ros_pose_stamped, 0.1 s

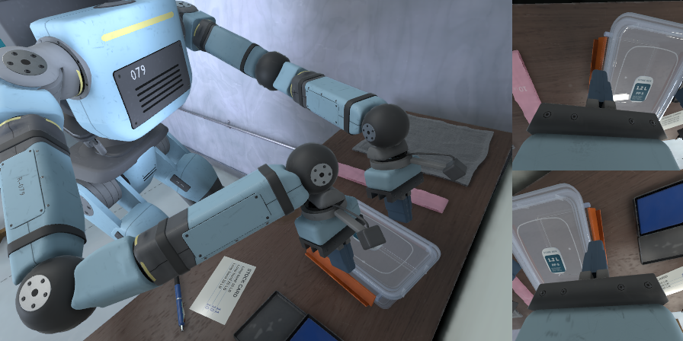R 678 -329 85, 33 -17 -93, -53 -85 -4, 0. L 766 -191 86, 28 -24 -93, -56 -83 4, 0. Camera 698 -660 514, -34 74 -58, 93 35 -10
right_pose: {position: {x: 0.6781, y: -0.3287, z: 0.0855}, orientation: {x: 0.943, y: -0.274, z: 0.186, w: 0.035}}
right_gripper: {position: 0.0000}
left_pose: {position: {x: 0.7660, y: -0.1907, z: 0.0856}, orientation: {x: 0.940, y: -0.284, z: 0.172, w: 0.073}}
left_gripper: {position: 0.0000}

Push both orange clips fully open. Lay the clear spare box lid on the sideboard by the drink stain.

right_pose: {position: {x: 0.6791, y: -0.3246, z: 0.0984}, orientation: {x: 0.942, y: -0.274, z: 0.189, w: 0.031}}
right_gripper: {position: 0.0003}
left_pose: {position: {x: 0.7627, y: -0.1948, z: 0.0985}, orientation: {x: 0.940, y: -0.285, z: 0.172, w: 0.078}}
left_gripper: {position: 0.0001}
